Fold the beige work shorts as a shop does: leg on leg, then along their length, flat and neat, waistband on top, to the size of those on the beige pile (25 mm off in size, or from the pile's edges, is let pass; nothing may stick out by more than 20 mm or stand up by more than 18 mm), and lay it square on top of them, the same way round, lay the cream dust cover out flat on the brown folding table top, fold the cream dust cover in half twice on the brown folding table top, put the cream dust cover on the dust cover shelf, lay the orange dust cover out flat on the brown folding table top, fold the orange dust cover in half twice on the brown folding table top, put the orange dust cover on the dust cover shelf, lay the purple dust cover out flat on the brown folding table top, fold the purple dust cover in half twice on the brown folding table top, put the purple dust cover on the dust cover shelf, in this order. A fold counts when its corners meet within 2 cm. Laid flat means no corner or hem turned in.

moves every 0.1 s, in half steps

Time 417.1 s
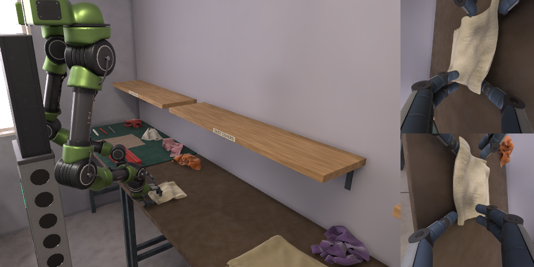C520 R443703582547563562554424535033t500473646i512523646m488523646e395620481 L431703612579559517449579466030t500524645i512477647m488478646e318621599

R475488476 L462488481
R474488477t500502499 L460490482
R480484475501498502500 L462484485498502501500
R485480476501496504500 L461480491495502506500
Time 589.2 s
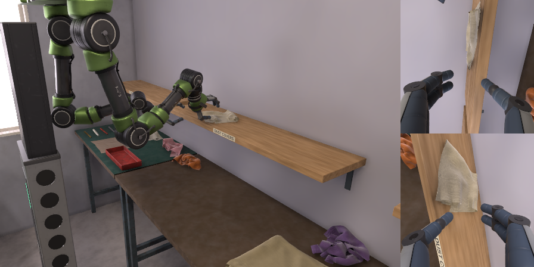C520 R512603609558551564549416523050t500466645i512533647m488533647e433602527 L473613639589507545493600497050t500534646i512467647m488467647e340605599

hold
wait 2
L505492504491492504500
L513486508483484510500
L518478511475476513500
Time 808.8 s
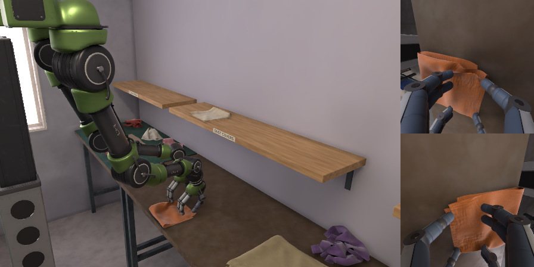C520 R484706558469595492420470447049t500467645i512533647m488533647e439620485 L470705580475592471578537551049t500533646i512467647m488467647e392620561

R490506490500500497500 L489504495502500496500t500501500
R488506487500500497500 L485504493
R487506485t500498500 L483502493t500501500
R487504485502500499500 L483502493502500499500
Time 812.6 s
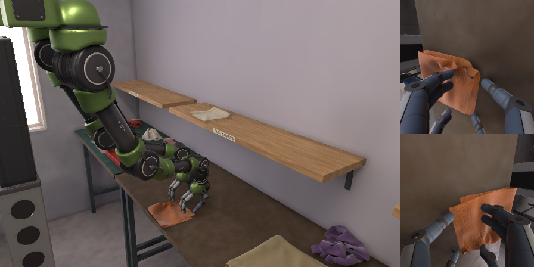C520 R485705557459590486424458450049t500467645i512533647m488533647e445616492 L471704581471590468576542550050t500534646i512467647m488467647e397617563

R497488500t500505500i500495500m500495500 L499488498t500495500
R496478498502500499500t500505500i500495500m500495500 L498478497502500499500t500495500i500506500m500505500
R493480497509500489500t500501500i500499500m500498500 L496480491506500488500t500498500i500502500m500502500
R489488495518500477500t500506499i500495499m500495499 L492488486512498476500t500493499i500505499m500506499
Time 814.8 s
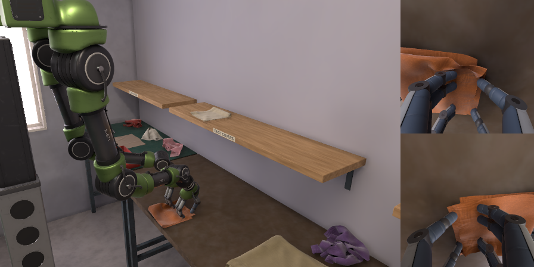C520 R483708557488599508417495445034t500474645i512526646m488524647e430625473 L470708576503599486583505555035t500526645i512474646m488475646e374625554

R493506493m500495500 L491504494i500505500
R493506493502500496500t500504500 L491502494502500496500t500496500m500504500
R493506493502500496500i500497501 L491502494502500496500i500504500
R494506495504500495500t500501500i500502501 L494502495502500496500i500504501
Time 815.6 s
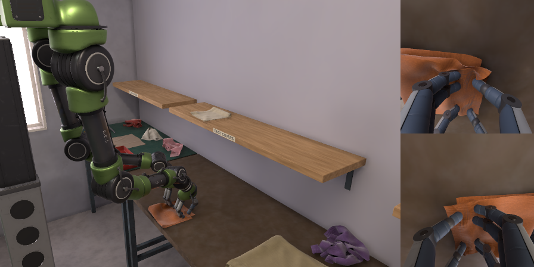C520 R481708556491599511417499445017t500484644i512520645m488515645e428625470 L469708575506599487583502555018t500516644i512481645m488483646e371626553

Rt500504499i500496500 Li500504500
Rt500502500i500497501 Li500503500
Rt500500501i500499501m500500501 Lt500500501
Ri500499501
Ri500498500m500499500
Ri500498501 Li500500501m500500501
Rt500499500i500499501m500500501 Lt500501500
Rm500500501
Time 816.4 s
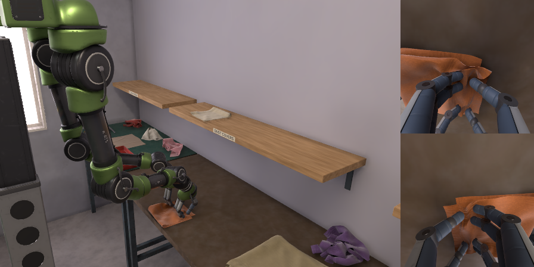C520 R481708555491599511417499445013t500486644i512519645m488513646e428625470 L469708575506599487583502555011t500513644i512485645m488486646e371626553

R498506497500500503500t500503499i500496500m500498500 L496502498500500503500t500497499i500503500m500503499
R495506496496500505500t500505498i500495499m500496498 L496502498496500505500t500495498i500504499m500505498
R494506495496500508500t500505498 L495504496495500506500m500504499
R494506495496500508500t500504499i500495500m500497499 L496502498495500506500t500497499i500503499m500503499
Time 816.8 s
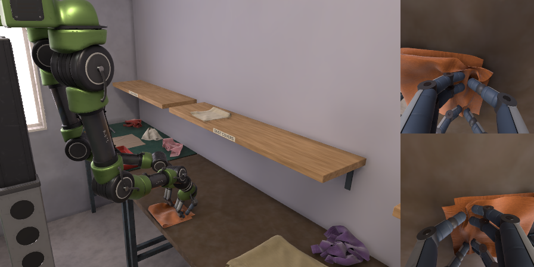C520 R480708555489599509417495445006t500490643i512516644m488509644e428625471 L468708574504599486583505555004t500509642i512488644m488489645e371626553

R494504495496500508500 L495502496496500508500i500502500
R493504493495500506500 L495502496496500508500m500502500
Rt500502500i500497500m500498500 Lt500499500
Lt500498500i500501500
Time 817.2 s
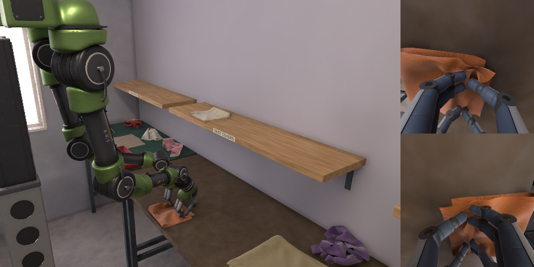C520 R480708555485599507417492445001t500492643i512512644m488508645e429625472 L468708574500599484583509555001t500509643i512490644m488491645e373625554

Rm500498500
Rt500502500i500498501 Lm500502500
Ri500498500
Rm500498499 Lt500498500
Rt500503499i500498500 Li500501500
R498504497t500507497i500495499m500494498 L497500500t500494497i500505499m500505498
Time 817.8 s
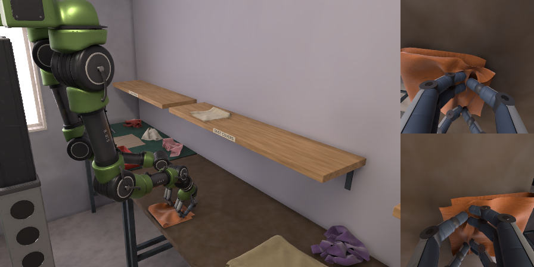C520 R480708555485599507417491445000t500493643i512511645m488507644e429625472 L468708574500599483583509555000t500507643i512490644m488491645e373625554

R498504497500500503500t500509496i500493498m500493498 L497500500498500501500t500492496i500507498m500507497
R495504496i500492498m500493498 L496500498t500492496m500508497
R495502496498500504500 L496498498498500504500m500507498
Rt500508496m500493497 L496498498
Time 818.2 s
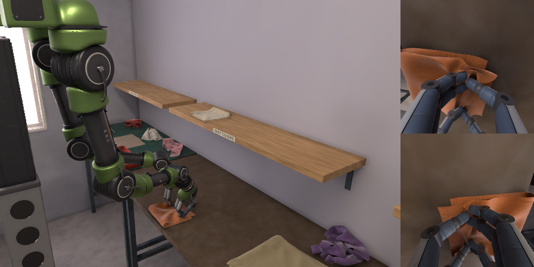C520 R479708554484599506417490445000t500495642i512510645m488504644e429625472 L467708574499598483583511555000t500506642i512492644m488493644e373625554

R495502494498500504500i500492497 L496498498498500504500
R495498494 L496494498t500492497
R493492493 L495488496
R493486493 L492482496i500505498
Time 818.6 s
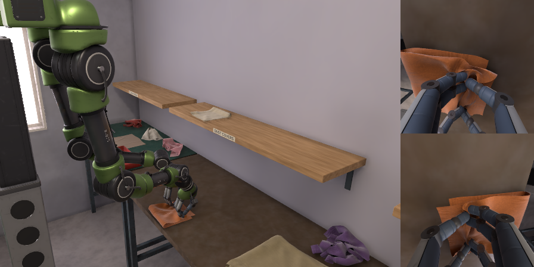C520 R479707554483598506417489445000t500495642i512510645m488503644e429625472 L467707573498598482583512555000t500505642i512492644m488492645e373625554

R493480493t500507497 L492478496t500492496i500506498m500508497
R494476495 L494476495
R494476495t500507497 L494476495
R494476495 L494476495i500507498
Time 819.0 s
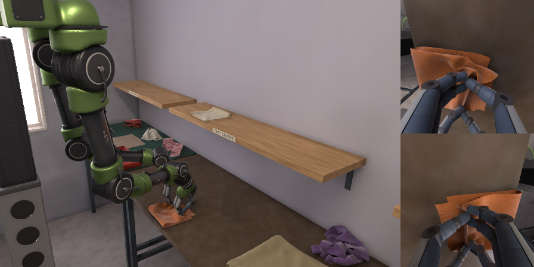C520 R478704553483598505417488445000t500496642i512508644m488504644e428625470 L466703573498598482583512555000t500505642i512492644m488493645e371626553

R494476495 L495476496
R495478496 L495478496t500492496
Rm500494498
hold
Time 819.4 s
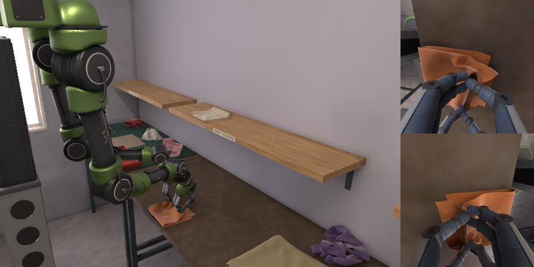C520 R477701553483598505417488445000t500496642i512508644m488504644e427626469 L465701572498598482583512555000t500505642i512493645m488493645e370626553

hold
Ri500493498
hold
Rt500507497
Rm500493497
R495494496t500508497 L496496498
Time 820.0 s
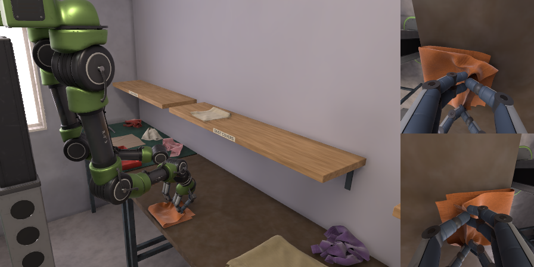C520 R477701553482598505417488445000t500496642i512508645m488503645e427626469 L465700572498598482583512555000t500505642i512493645m488493645e370626553

R490486493i500493497 L489488495
R483480490 L483480490
R479474488t500508496i500492497 L479474488
R478472486m500492497 L477470485
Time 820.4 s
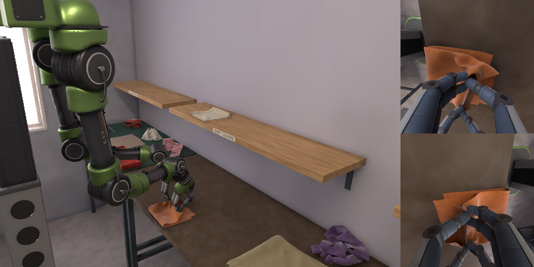C520 R475698552483598505417488445000t500497642i512508645m488503645e425626467 L463698571498598482583512555000t500505642i512493645m488493645e367626552

R477470485 L477470485
R475472483 L477472485
R475474483t500509496 L477476485
R475478483 L475478483
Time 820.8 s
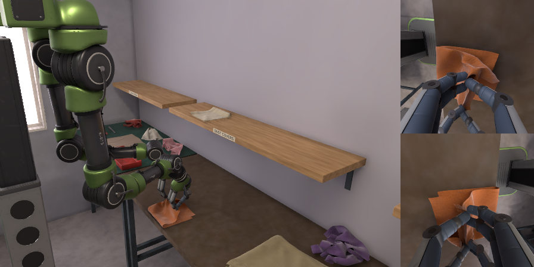C520 R472694550483598506417489445000t500497642i512508645m488503645e423626463 L460694569498598482583512555000t500505642i512493645m488493645e363626551

R475480483 L475480483
R475480483i500491496m500492496 L473480483
R473480483 L474480484
R477484485 L477482485
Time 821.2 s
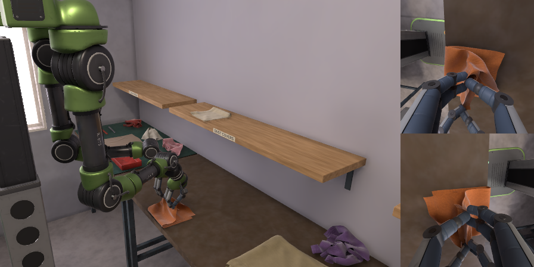C520 R468691547483598505417488445000t500497643i512508645m488503645e421626459 L456691567498598482583512555000t500505642i512493645m488493645e358626550

R483488490
L491494494
hold
R499498498
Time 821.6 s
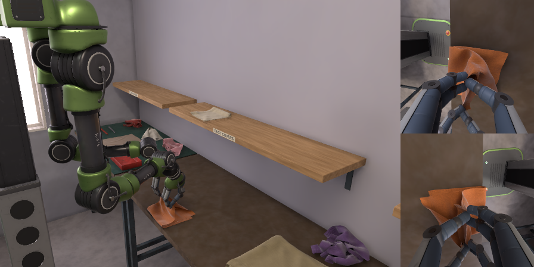C520 R466690546483598505417488445000t500497643i512508645m488503645e420626458 L454689565498598482583512555000t500505642i512493645m488493645e357626550

hold
hold
hold
R498512497 L496512498
R495526496 L495524496
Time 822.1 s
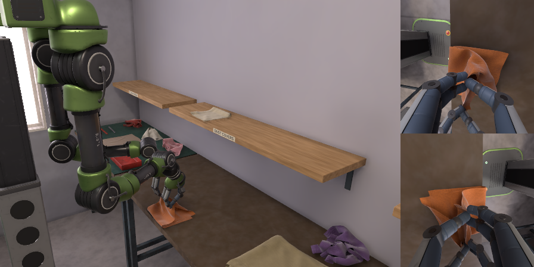C520 R466690546483598505417488445000t500497643i512508645m488503645e420626458 L454690565498598482583512555000t500505642i512493645m488493645e357626550

R494536495 L494536495
R494538495 L494538495
R499536498 L497538500
R504534502 L501534504
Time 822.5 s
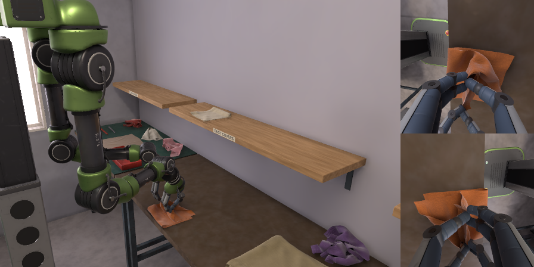C520 R465696545482598505417488445000t500497643i512508645m488503645e420626458 L454696565497598482583512555000t500505642i512493645m488493645e356626550

R508532504 L506532508
R512532506 L507530510
R515526507 L511524512
R515520507 L514518512
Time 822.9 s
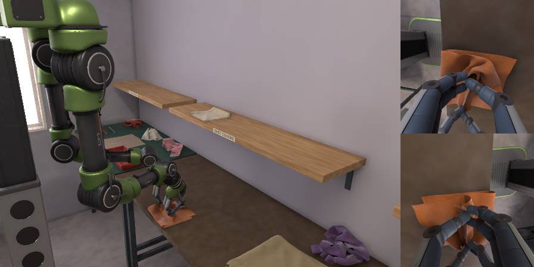C520 R467701546482598505417488445000t500497643i512508645m488503645e421626460 L455701566497598482583512555000t500505642i512493645m488493645e359626550

R516514508 L515514514
R516512508 L515512514
R516512508 L515512514
R517512510 L515510514
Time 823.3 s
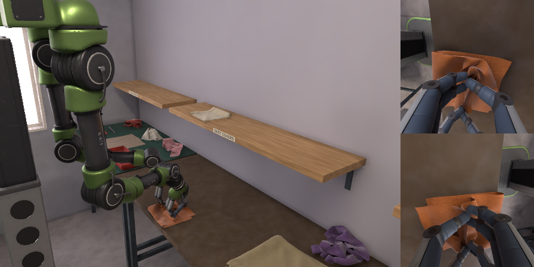C520 R470703548482598505417488445000t500497643i512507645m488503645e422626463 L458703568498598482583512555000t500505642i512493645m488493645e362626551

R519512509 L515512514m500508497
R517510507 L514512512
R517512507 L515512511
R516510508 L515510511t500491496
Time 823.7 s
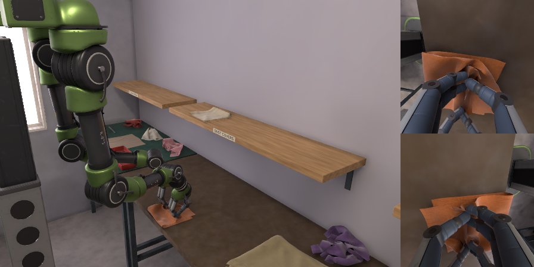C520 R473705550482598506417488445000t500497643i512507645m488503645e424626465 L460705570497598482583512555000t500505642i512493645m488493645e366626552

R511508505
R506504501 L505502506i500507497
hold
hold
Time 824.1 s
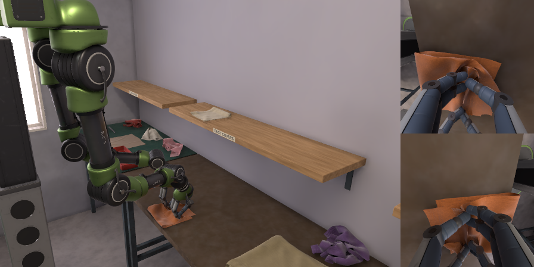C520 R474706551482598506417488445000t500497643i512507645m488503645e425626467 L462706572498598482583512555000t500505643i512493645m488493645e367626552

hold
hold
R504498502502500496500 L504498502502500496500
R509498506504500492500t500503498i500499499m500497498 L508498504504500492500t500496498i500503498m500503498
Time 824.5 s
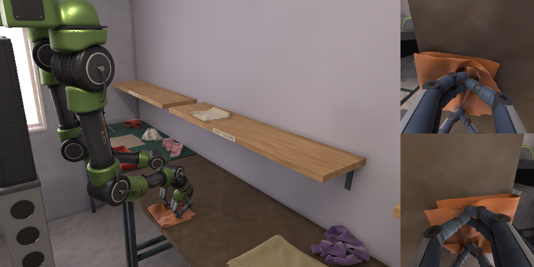C520 R475706550483598506417489445000t500498642i512505644m488503645e425626467 L462706572498598482583511555000t500505643i512493645m488493645e367626552

R513500508506500488500t500489502i500510502m500510501 L510498507507500490500t500509501i500492500m500492500
R513500508508500487500t500482502i500519502m500518501 L513498508508500487500t500520503i500483502m500483501
R513500508508500487500t500481503i500519502m500516501 L514498509509500486500t500522503i500482502m500482502
R511496509509500489500t500484502m500516501 L513496511508500487500t500515502
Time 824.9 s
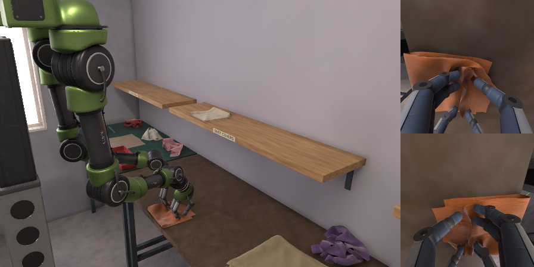C520 R477706552490599509417497445023t500480645i512522646m488518646e425626466 L464706574505599486583503555029t500524645i512477646m488478646e366626552

R509484506 L507486507506500491500
R504470502504502495500 L504472505504500495500t500502500i500498500
R503460500 L501460502
R499456498 L500456500m500499500
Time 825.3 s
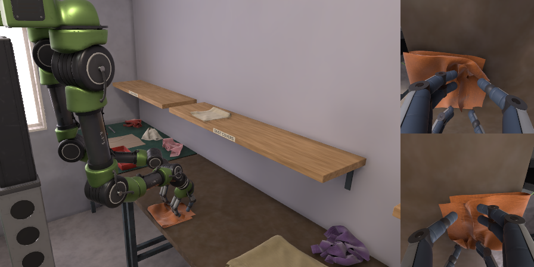C520 R478702553493599512416500445036t500474646i512526647m488526646e424626465 L465702575508599488583500555036t500527645i512474646m488475647e365626552

R499466498 L499466498
L499478498
hold
hold
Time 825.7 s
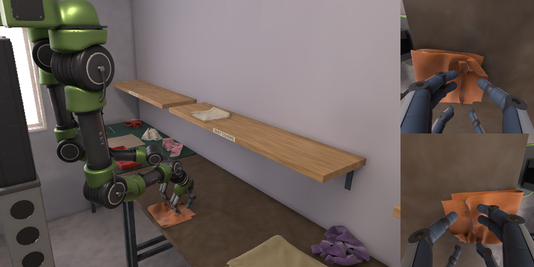C520 R478699553493599512416500445036t500473646i512526647m488526646e423626464 L465698575508599488584500555036t500527645i512474646m488474647e364626551

hold
hold
R509504506499500506500 L514506495495500504500
R519512513498500514500 L529512492489500508500
R528518519497500520500 L542518489485500511500
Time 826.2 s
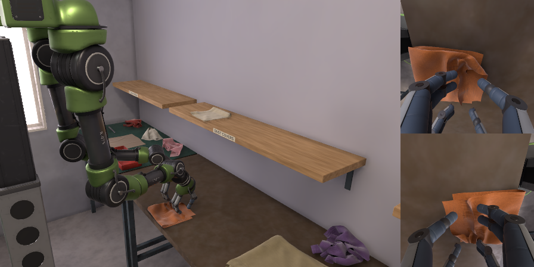C520 R480700554489599511416497445036t500473646i512526647m488526646e425626466 L468699574506599485584503555036t500527645i512474646m488474647e367626552

R531520519497500520500 L545520490484500512500
R525522514498500514500 L534522493487500509500
R513524508 L519522496
R503524500 L505524496
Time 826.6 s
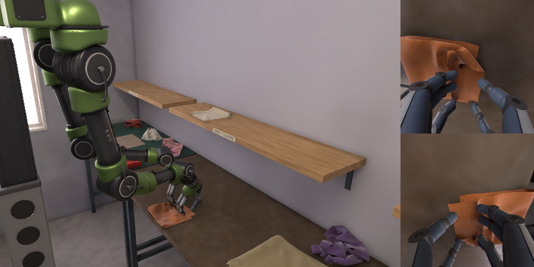C520 R484704556481598510417490446036t500473646i512526647m488526646e430625473 L473703573501598479583511554036t500527645i512474646m488474647e376625554

R499524498 L500524497
R497524500 L498526497
R497526500 L497526500
L500520500
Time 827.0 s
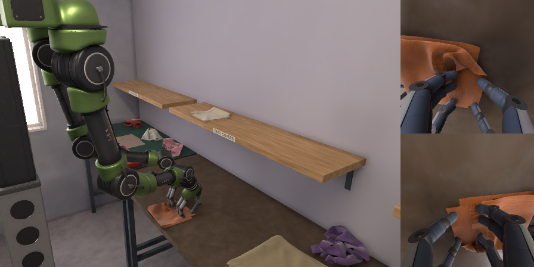C520 R483707556481598510417490446035t500474645i512526646m488526646e431624474 L473707572501598479583511554036t500527645i512474646m488474647e378624555

hold
R498510497t500498500
hold
Rt500497501 Lt500502501
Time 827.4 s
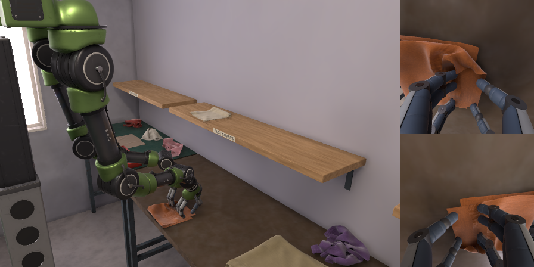C520 R484708556482598510417490446035t500475644i512527647m488526646e431624474 L473707573502598479583510555034t500525645i512474646m488474647e378624555

R498508497 Lt500503501
Rt500496501 L496506498t500503502
Lt500504502
Rt500495502i500499500
hold
R498506497497500502500t500494502 L496504498496500505500t500505501
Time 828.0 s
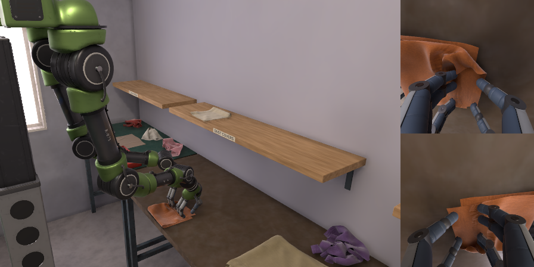C520 R484708556482598510417491446035t500475645i512526647m488526646e431624474 L473707573502598479583510555034t500525645i512474646m488474647e378624555

L497502500494500509500
Lt500505501
Rt500493502i500499500
hold
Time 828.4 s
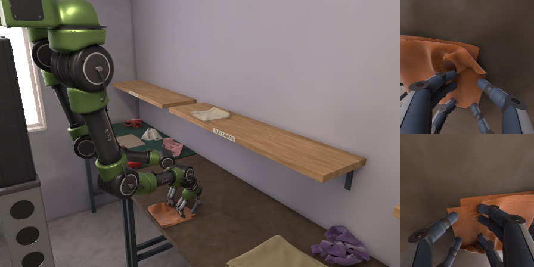C520 R484707556482598510417490446035t500475645i512526647m488526646e432624474 L473707573499597477583514554035t500526645i512474646m488474647e380624555

Lt500505502
Rt500492502
Lt500505502
Rt500502501i500495500m500495500 L496506498t500496500i500505500m500505500
R498508497498500504500t500504500 L495506496t500495500
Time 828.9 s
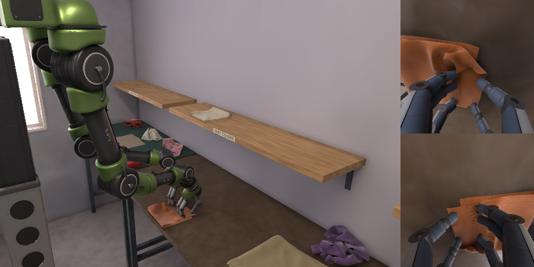C520 R484707556482598510417490446032t500475645i512524647m488524646e432624474 L473707573499597477583514554032t500525646i512476646m488476647e380624556

R494508495496500505500t500504500i500495500 L492508496t500494500m500505500
R490508493t500505500i500495500m500495500 L490508493t500494500i500505500m500505500
R486508491495498506500t500502500i500498500m500499500 L487506492t500497499i500502500m500503499
R485508489t500505499i500496499m500496499 L486506491498500504500t500494498i500505499m500505499
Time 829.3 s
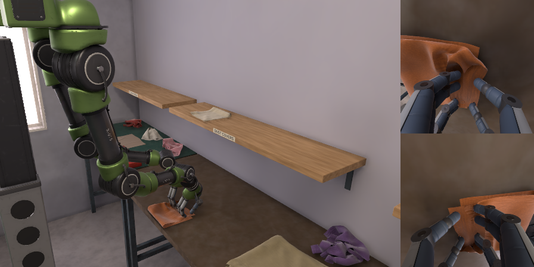C520 R483707556480598508417488446025t500478645i512520647m488520646e432624475 L473707572499597477583514554022t500520645i512480646m488481646e379624555

R487508489495500506500t500508497i500494498m500494498 L487506492t500491497i500506498m500507498
R490508493496500505500t500508498 L491504494
R494506495
Rt500503500i500497500m500498500 Lt500500501i500501500m500501500
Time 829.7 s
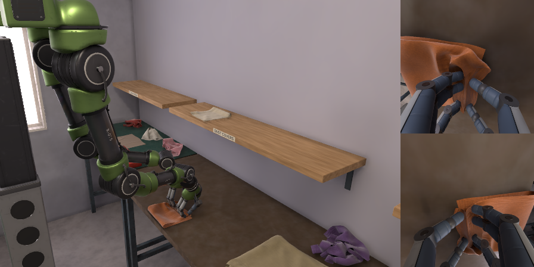C520 R482708555478597507417485446012t500486643i512515645m488514645e432624475 L472708572497597476583516554009t500513643i512486645m488487645e379624555

Rt500502500i500497500m500498500 Lt500503501i500499501m500498501
Lt500502501m500498501
Rt500501500i500498500 Lt500502501
Rt500500501i500499501m500501501
R496504495500500500500t500502500i500498500m500499500 Lt500501501
R494504495502500499500t500503499i500497499m500498500 L496500498502500496500t500499500i500502500m500502500
R493504493504500495500t500504499i500496499m500497499 L495500496504500495500t500498500
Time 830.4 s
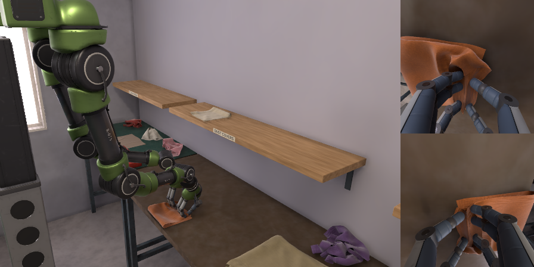C520 R482708555478597507417485446010t500487643i512514645m488513645e432624475 L471708572497597476583515554011t500513644i512485646m488486646e379624555

R491504491505500494500 L492502496504500492500t500498499i500503499m500503499
R490504493505500494500 L491500494504500492500t500497499i500504499m500503499
R493504493505500494500t500502500i500497500m500499500 L491502494504500492500t500496499i500504499m500504499
R493504493503500493500m500498500 L494502495504500495500
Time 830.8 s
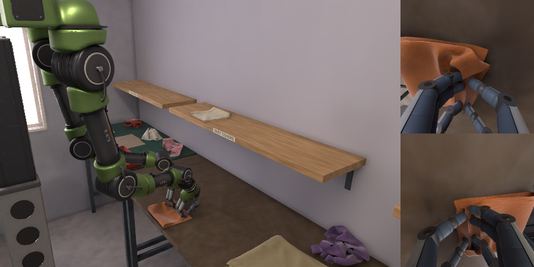C520 R481708555481598510417489446004t500490643i512511644m488511644e430625472 L470708571501598479583511554004t500510643i512488645m488489645e375625554

Li500502500
Rt500502499i500498500 Lt500498500i500502500m500502500
R498504497502500499500m500499500
Rm500499500 Li500502500
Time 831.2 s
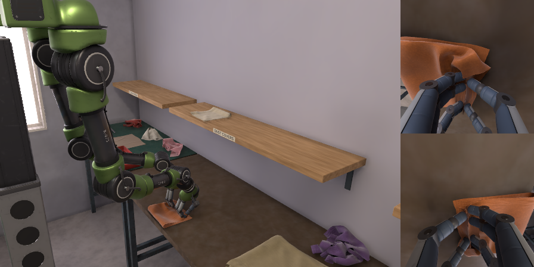C520 R481708554483598510417491445002t500491643i512509644m488509644e429625471 L470708571502598480583509555001t500508643i512490644m488491645e374625554

Rt500502500 Lt500498499m500502499
Li500503500
Rt500505498i500496499m500497499 Lt500495498i500505499m500505498
R496504495t500508496i500493498m500493498 L497500500t500492497i500507498m500507498
R496502495t500509496 L496500498t500492496m500507497
R494502495 Lt500492496i500507497m500508497
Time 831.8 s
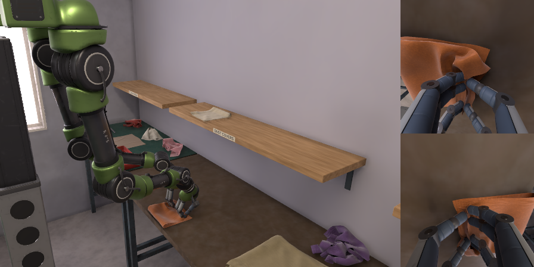C520 R481708554483598511417492445000t500492643i512508644m488508644e429625471 L470708571503598480583509555000t500507643i512492644m488492645e374625554

R494500495 L495498496t500491496i500507498
R493500493
R493498493 L493496497
R493492493i500493498 L493488497t500492497i500506498m500507498
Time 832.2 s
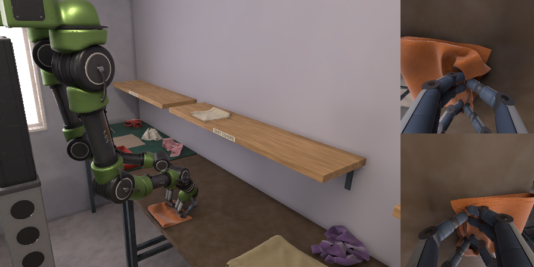C520 R480708554483598511417492445000t500492643i512508644m488508644e428625470 L469708570502598479583509555000t500507643i512492645m488492645e373625553

R493484493 L493482497t500496499i500502499m500504499
R494478495m500494498 L495476496t500499500i500501500m500502500
R494476495t500506498i500496499m500496499 L494476495t500498500m500503499
R494474495t500502500i500499500m500499500 L494476495
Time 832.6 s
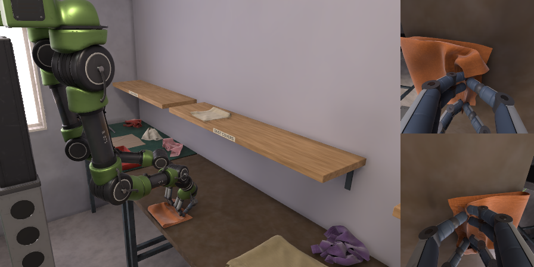C520 R479705553483598511417492445000t500491643i512508645m488508645e427626468 L469704570503598480583509555000t500508644i512492645m488492646e371626553

R494476495 L494476495t500497499
R495474496 L492474496i500503499m500504499
R495478496 L495478496
Rt500503499 L496484498
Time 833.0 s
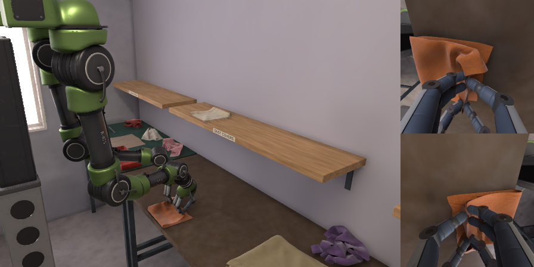C520 R478701553483598511417492445000t500491644i512508645m488508645e426626467 L468701569503598480583509555000t500508644i512492645m488492646e369626552

Lt500497499
hold
R499498498
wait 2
R490488493 L490488493
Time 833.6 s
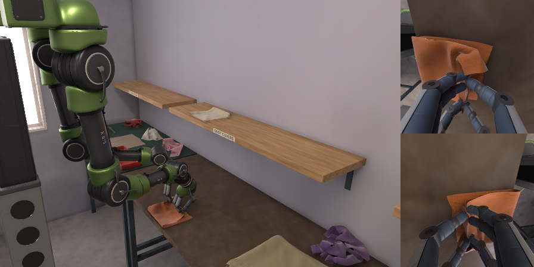C520 R478701552483598511417492445000t500491644i512509645m488508645e426626467 L468700569503598480583509555000t500508644i512492645m488492646e369626552

R482476486 L482476486
R476466480 L474468482
R475462479 L472464481
R472460478 L473462480
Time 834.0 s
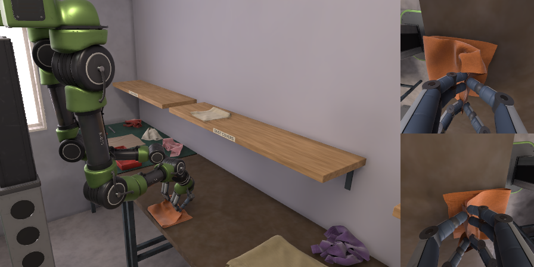C520 R475696550483598511417492445000t500491644i512509645m488508645e423626463 L465696567503598480583509555000t500508644i512492645m488492646e365626551

R472462478 L473464480
R469464478 L469466478
R465470476 L465470476
R463472473 L461472474
